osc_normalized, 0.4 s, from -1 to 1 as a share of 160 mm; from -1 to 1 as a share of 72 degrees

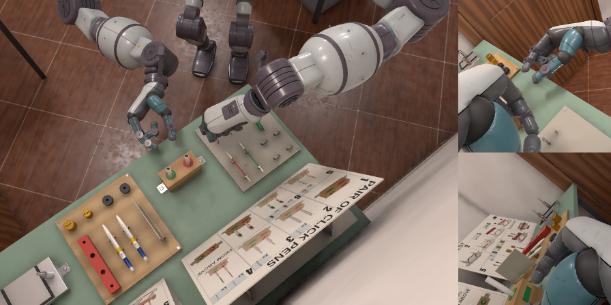R 797 -11 853, 74 67 -5, 67 -74 0, 17, tips 21 32 154, 23 84 155, 9 54 93. L 757 145 874, 1 -1 -100, -46 89 -1, 0, tips 24 -46 133, 28 -66 135, 9 -54 86. Base. Camera 1156 226 1838, -34 -5 -94, -17 99 0

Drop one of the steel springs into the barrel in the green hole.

[0.000, 0.000, 0.000, 0.000, 0.000, 0.000, 0.72, 0.000, 0.000, 0.000, 0.000, 0.000, 0.000, 0.000, 0.000, 0.000, 0.360, -0.300, 0.330, -0.013, -0.010, -0.001, 0.99, 0.000, 0.000, 0.000, 0.000, 0.000, 0.000, 0.000, 0.000, 0.000, 0.000, 0.000, 0.000]
